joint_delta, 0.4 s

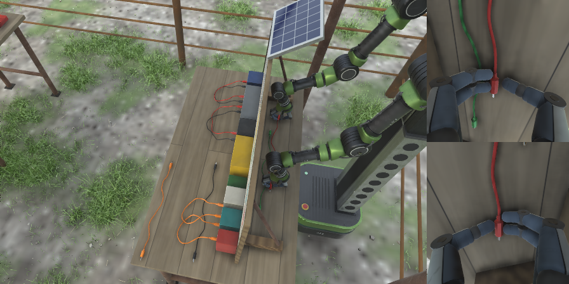R joints -13 14 55 8 -101 14, 463 -124 838, 12 -1 -99, 99 -4 12, 11, tips 0 -13 126, 12 14 129, -12 15 129. L joints 14 11 61 -6 -99 -12, 466 319 840, 21 0 -98, -98 -1 -21, 14, tips 0 15 126, 12 -16 129, -12 -17 129. Torso joints 838. Base. Camera 629 1043 2248, 11 -55 -83, -98 -20 0

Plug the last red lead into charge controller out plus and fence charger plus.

R502494501522469516510t500493506i500504502m500504503 L499522455494441515505t500505505i500499502m500501502 B500500500
